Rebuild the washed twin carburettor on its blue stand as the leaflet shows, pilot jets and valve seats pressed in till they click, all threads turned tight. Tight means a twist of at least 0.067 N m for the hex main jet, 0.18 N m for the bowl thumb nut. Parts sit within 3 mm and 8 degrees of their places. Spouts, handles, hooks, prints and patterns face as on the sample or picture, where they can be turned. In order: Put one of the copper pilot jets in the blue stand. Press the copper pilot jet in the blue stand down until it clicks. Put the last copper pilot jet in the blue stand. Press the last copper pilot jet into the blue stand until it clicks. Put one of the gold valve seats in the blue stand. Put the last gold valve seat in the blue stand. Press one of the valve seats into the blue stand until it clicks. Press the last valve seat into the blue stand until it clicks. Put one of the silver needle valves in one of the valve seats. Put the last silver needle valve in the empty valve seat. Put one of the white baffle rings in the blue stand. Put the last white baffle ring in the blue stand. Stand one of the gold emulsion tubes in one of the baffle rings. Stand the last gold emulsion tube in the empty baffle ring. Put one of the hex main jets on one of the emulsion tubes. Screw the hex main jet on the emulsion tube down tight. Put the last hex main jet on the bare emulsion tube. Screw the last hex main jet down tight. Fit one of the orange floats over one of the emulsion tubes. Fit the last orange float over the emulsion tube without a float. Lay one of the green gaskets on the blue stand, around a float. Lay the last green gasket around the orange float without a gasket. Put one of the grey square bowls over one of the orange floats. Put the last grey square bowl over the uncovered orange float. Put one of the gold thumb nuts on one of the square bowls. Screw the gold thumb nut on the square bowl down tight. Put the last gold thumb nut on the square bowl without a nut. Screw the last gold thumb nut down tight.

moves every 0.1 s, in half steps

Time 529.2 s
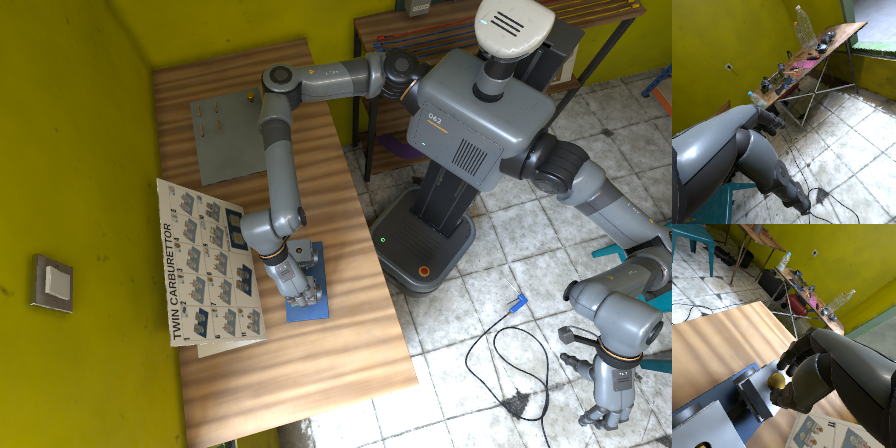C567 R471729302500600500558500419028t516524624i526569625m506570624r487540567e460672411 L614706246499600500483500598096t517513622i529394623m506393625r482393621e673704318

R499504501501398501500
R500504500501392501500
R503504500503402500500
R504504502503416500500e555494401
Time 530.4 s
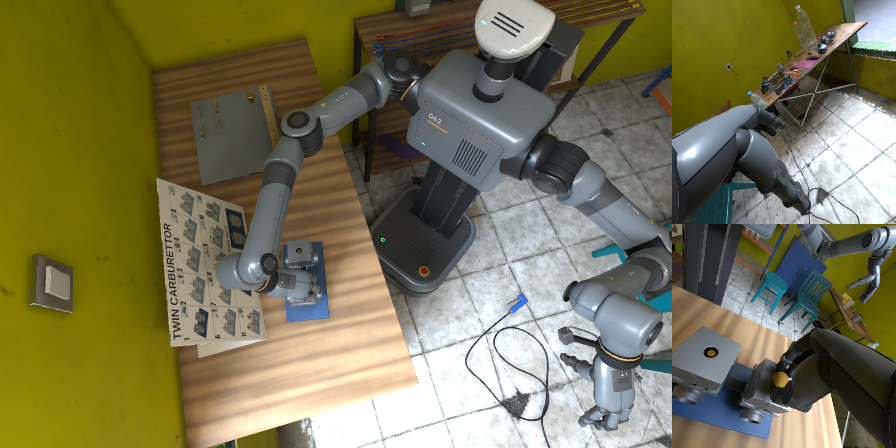C567 R471730303500600501600500495023t517526624i525566625m506567624r487540567e472679383 L614706245500600500483500598096t517513622i529394623m506393625r482393621e673704318

R500500500500536500500t500500499i500495500m500495500
R500500500500568500500t500500499i500500499m500495500e451494576
R500500500499592501500m500498500
R500500500499604501500t501509498i500496499m500499499r500500499
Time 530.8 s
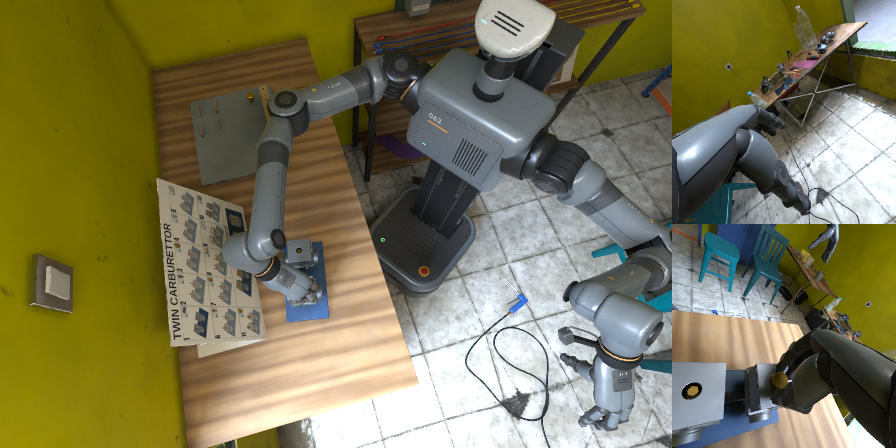C567 R471730302499600501583501444023t516525624i525566624m506563625r487540567e464678397 L614706245500600500483500598096t517513622i529394623m506393625r482393621e673703318

R500498500499602499500t502516497i499493499m500497498r500500497e470464591
R499494499496592498500t503520495i499490498m500494497
R497492497496586498500m500493497r500500497e494446552
R499492496497582500500r500500497
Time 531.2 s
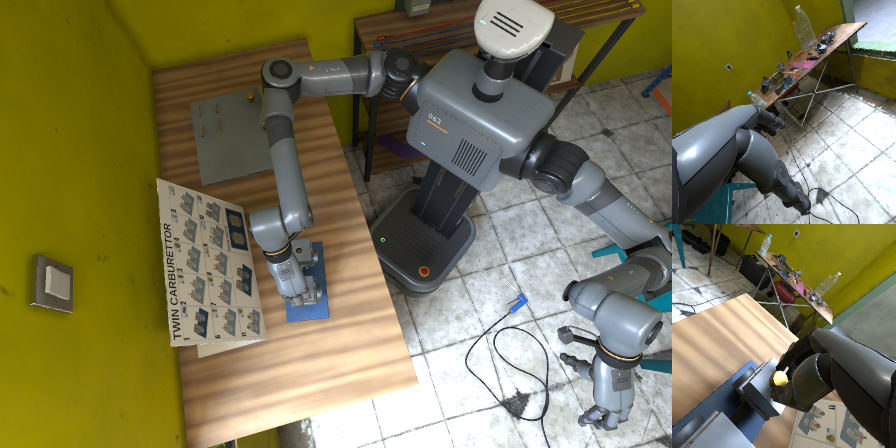C567 R471731303500600501528501404019t516528624i525566625m506563624r487540563e459669413 L614706245500600500483500598096t517513622i529394623m506393625r482393621e673704317

R500492497499578499500i499490497r500500497
R500494497497578497500t502518495m500495498r500500497e504472507
R500494494499582499500
R500494494500588500500r500501497
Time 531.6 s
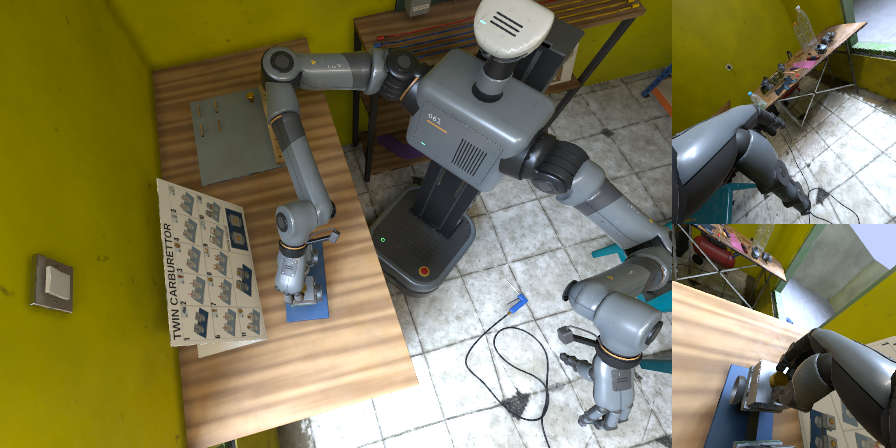C567 R471730303501600501469501405019t515528624i525565625m506562624r487540560e460663415 L614706246500600500483500598096t517513622i529394623m506393625r482393621e673704317

R500496494501596501500
R500500494501604501500e516502435
R500500494500610503500t506518495r500501498
R499500496500612503500e534502410
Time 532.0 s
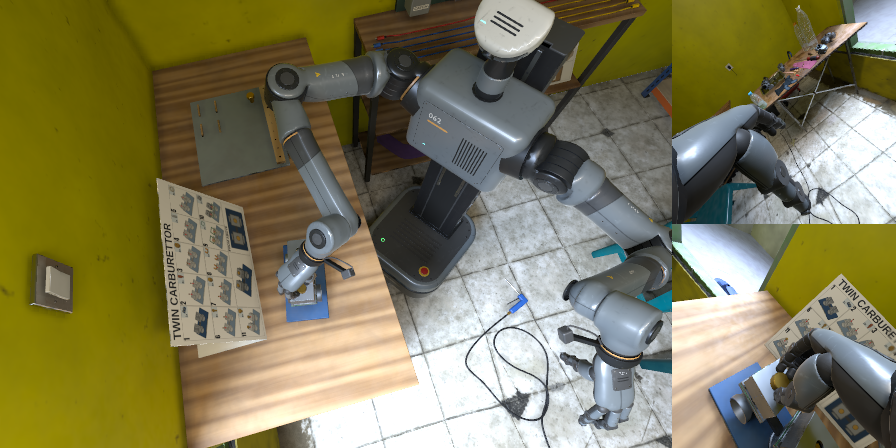C567 R471731302500600500411500455019t511527623i525564624m506563624r487542557e463664403 L614706246500600500483500598096t517513622i529394623m506393625r482393621e673704317

R499500496501612501500t509519495i499492498r500501499
R499500496503610500500e548512411
R497500497503584500500t511519495i499494498
R500502500500468500500
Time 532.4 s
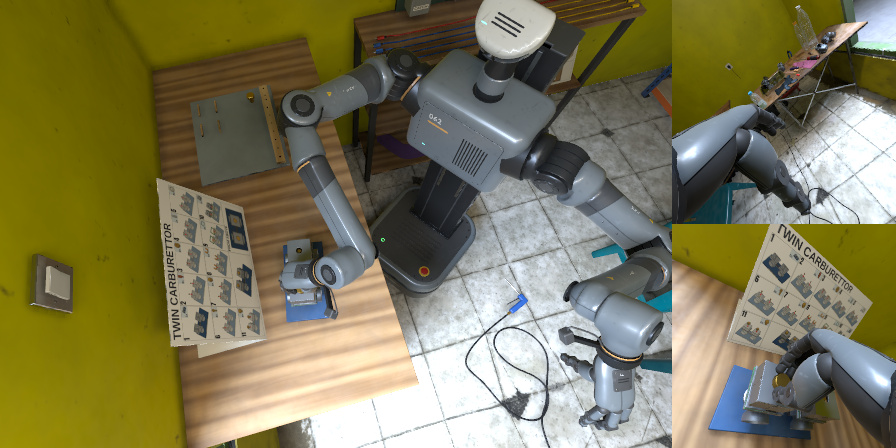C567 R471730301500600500401500516019t514528623i525562624m506565625r486542556e472666385 L615707245499600500483500598096t517513622i529394623m506393625r482393621e673704318

R500502503m500490496
Rt502516495
hold
Rt497515496
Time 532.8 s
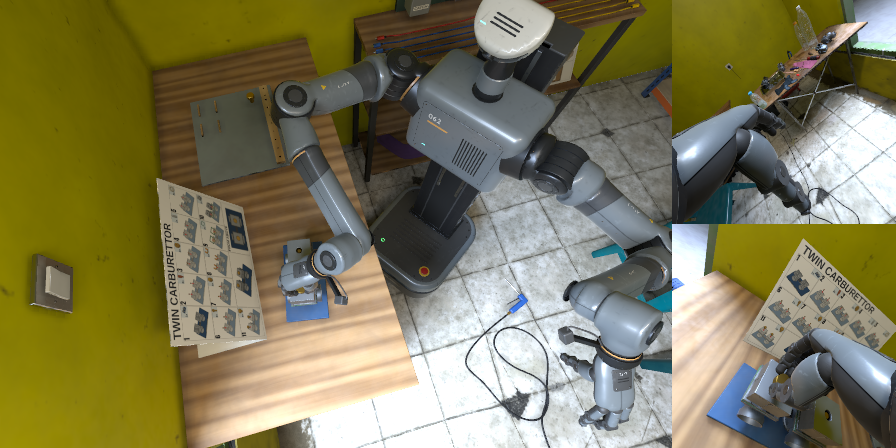C567 R471730301500600499401500489017t521530623i525562624m506565625r486542556e468666392 L615706245499600500483500598096t517513622i529394623m506393625r482393621e673704318

R497502506503506500500t498520493i499493498m500487495 L500500500
R497502508504520502500t498518494i499494498m500488495
R497502508504532502500t498521493i499493498m500487494
R497502508504536502500t498524491i499491497m500485493
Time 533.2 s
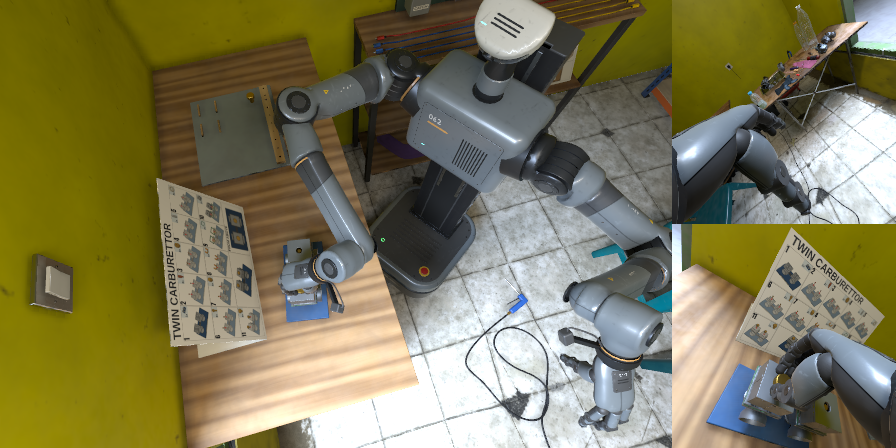C567 R471730301499600501400499505017t518530623i525561623m506566625r486542556e470666388 L614707245500600500482500598096t517513622i529394623m506393625r482393621e673704318

R495502510503536500500t500527490i499491497m500484493e518502472
R497502511503538500500m500483492
R497502514503538500500
R497502514503538500500i500493498
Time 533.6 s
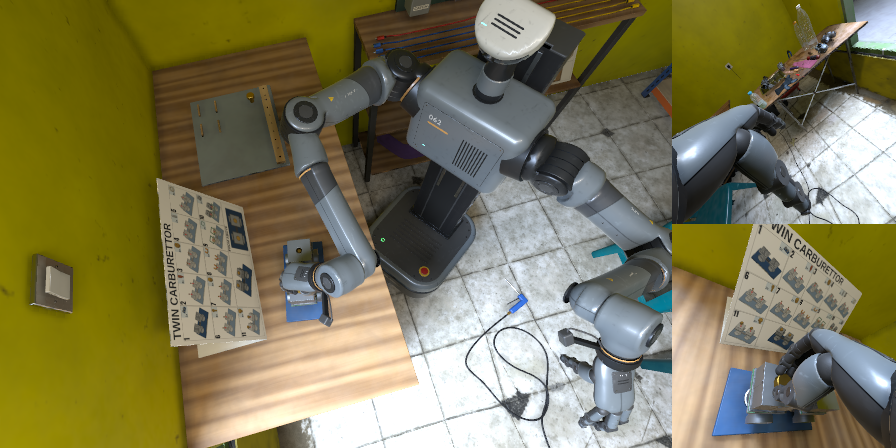C567 R471730301499600501404499528017t515530623i525559623m506566625r486542556e474667383 L614707245500600500482500598096t517513622i529394623m506393625r482393621e673704318

R497502514503538500500e522494474
R500502514503538500500e526482475
R501502516503534500500t508528490i500495499m500482492e523486478
hold
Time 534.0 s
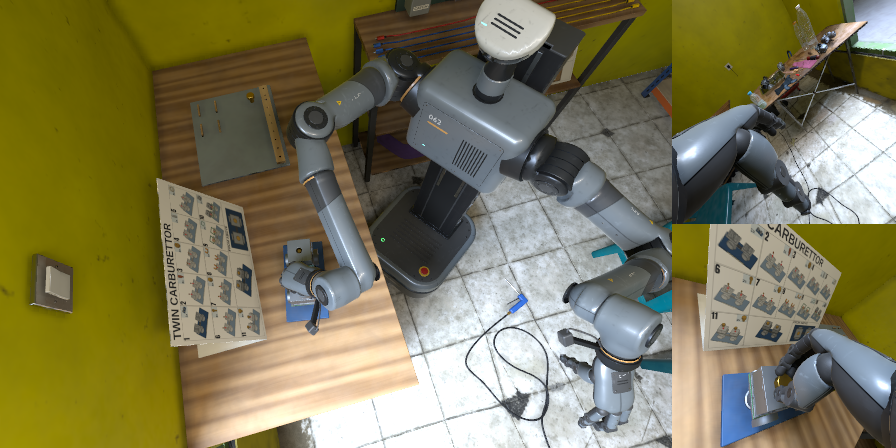C567 R470730301499600501414499551016t512529623i525558623m506567625r486542556e479665377 L614707245500600500483500598096t517513622i529394623m506393625r482393621e673704318

R502502514
L501496507
R502502514
R500498506500500500500t510528489i500496498
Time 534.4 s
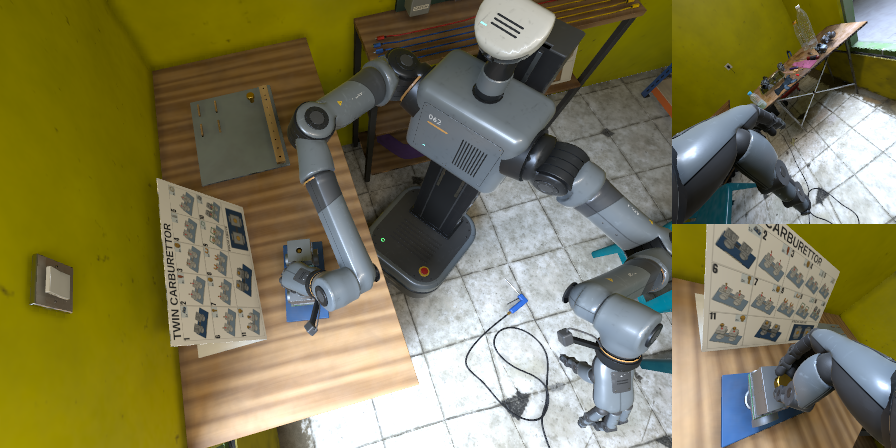C567 R470730301499600501415498553016t513529623i525558623m506566625r486542556e479665377 L614707245500600500483500598096t517513622i529394623m506393625r482393621e673704318

hold
hold
R500498506
hold
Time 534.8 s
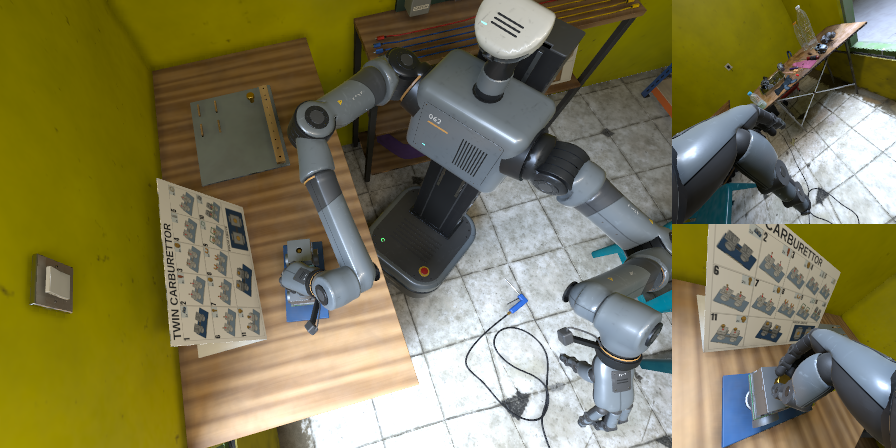C567 R470730301499600500415499552013t519533622i524558623m506567625r486542556e479665377 L614707245500600500483500598096t517513622i529394623m506393625r482393621e673704318

R500500503500500500500t505525491m500481491
Rt502522492m500480490
Rt499521492i500494498m500484494
hold
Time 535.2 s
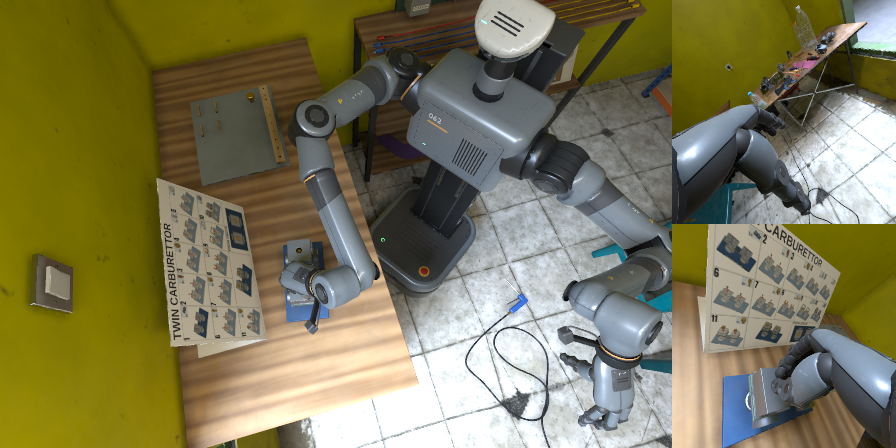C567 R470730301498600499414499552006t521537622i524554622m506565624r486542556e479665377 L614706245499600500483500599096t517513622i529394623m506393625r482393621e673704318

R503504503
Rt500522490m500483493
Rt500518493i500496499m500486495
R503506509503502497500t500507498i500498500m500494499
R504508513504504496500t500499500i500501500m500501500e503494497
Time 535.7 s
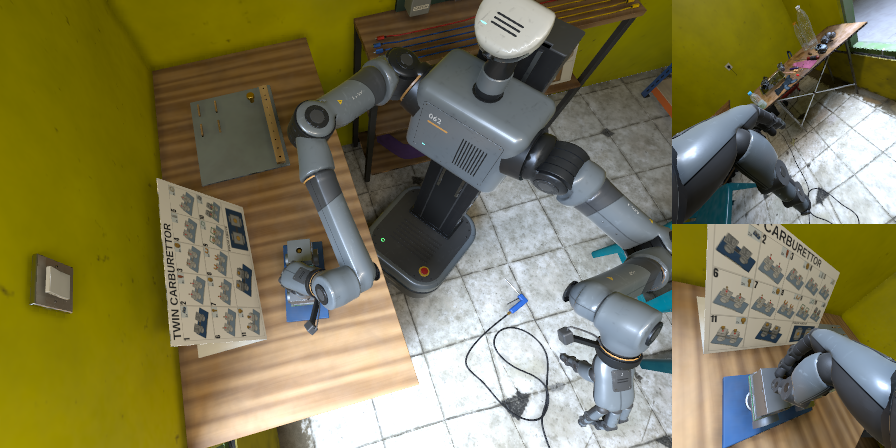C567 R470730301498600500415499552006t521537622i524554622m506566625r486542556e479665377 L614706245500600500483500598096t517513622i529394623m506393625r482393621e673704318

R505508514506504497500i500502500e504492499
R505508514t500498500i500503500m500502500
R504508513503502497500t499498500i500503500m500502500 L498496504
R504508513t498493500i501506500m500505499r500500501
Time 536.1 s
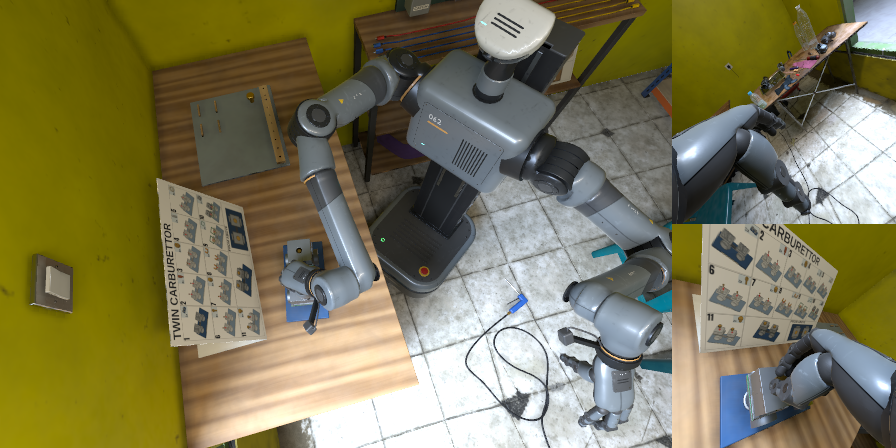C567 R470730302499600501416499554012t524535622i524557622m506569625r486542556e480663377 L614706245499600500483500598096t517513622i529394623m506393625r482393621e673704317

Rt495486501i501514502m500507500r500499505 L499498501
Rt492483501i502517502m500504499r500497506
Rt490484501i501511502m500501500r500498507
R501502501i500503501m500499500r500499505 L501500501
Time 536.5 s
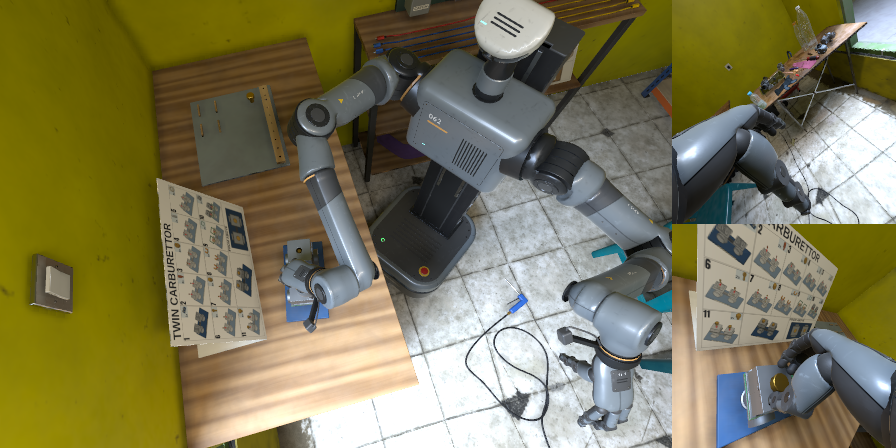C567 R470731303500600502416499554038t517519623i526573624m506574624r487540563e479664377 L614706245500600500483500598096t517513622i529394623m506393625r482393621e673704317

R501500499t499500500r500500504
Rt502504501e506490497 L501500501
Rt502505501
R501498499t501501500m500499500
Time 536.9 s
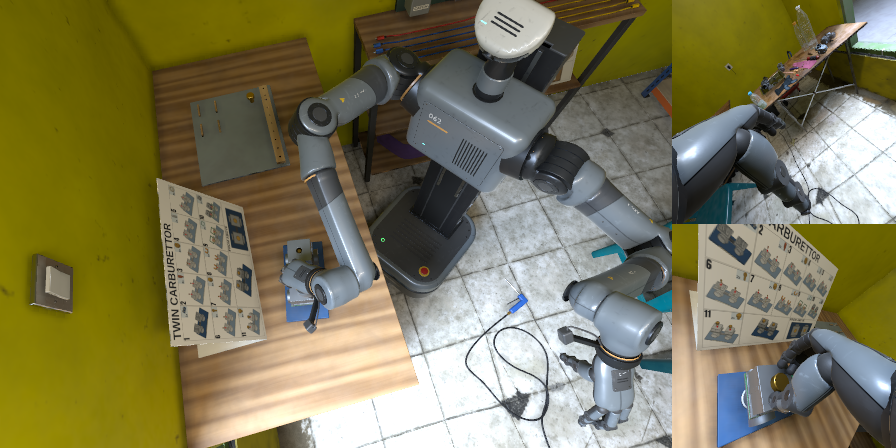C567 R470731303500600502416499554036t516520624i526572625m506573625r487540567e480662377 L614706245500600500483500598096t517513622i529394623m506393625r482393621e673704317

R500492497t501502500 L500500500
R497482494501498501500
R497466494e510476499
R499454496500498500500m500501500e514460500
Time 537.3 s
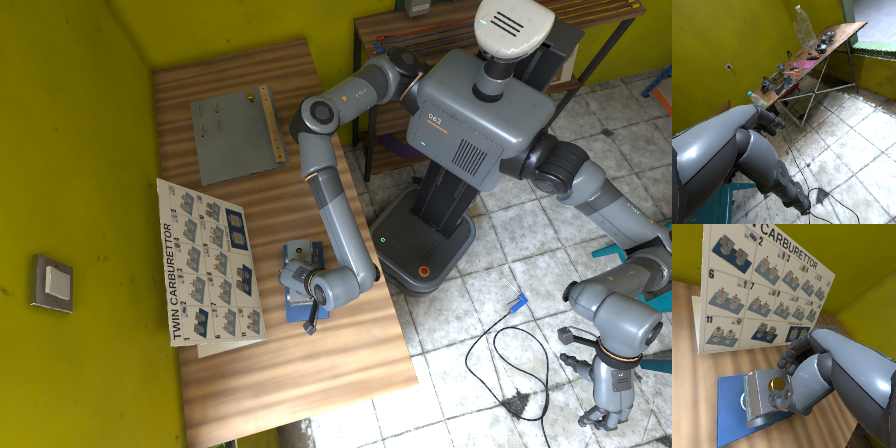C567 R470727301499600503415498553034t517521624i526572625m506572625r487540567e481660376 L614706245500600500483500598096t517513622i529394623m506393625r482393621e673704318

R500454497e511466503
R500466500e506482503
R500482500
R499496501
